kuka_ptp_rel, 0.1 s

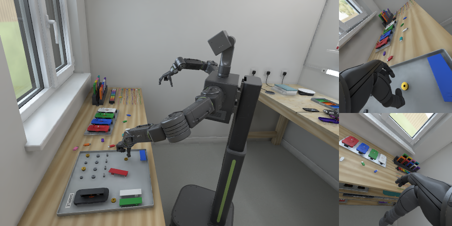R joints 102 72 -90 126 69 -75 56, 481 -266 1083, 0 -1 -100, 100 0 0, 81, tips 13 -11 103, 20 90 104, 5 89 105, -8 34 55, -18 33 50. L joints 78 79 -110 104 81 -23 -2, 464 354 842, 0 0 -100, -87 49 0, 19, tips 13 -18 90, 14 -61 91, 5 -37 63, -8 -34 56, -17 -33 50. Torso joints 738. Base. Camera -19 1140 1525, 28 -87 -42, -94 -34 8

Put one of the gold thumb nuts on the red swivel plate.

R: GRIP(80.1)
L: PTP_REL {A1 -0.86, A2 -0.79, A3 -0.33, A4 -0.87, A5 -0.55, A6 1.16, A7 0.45}
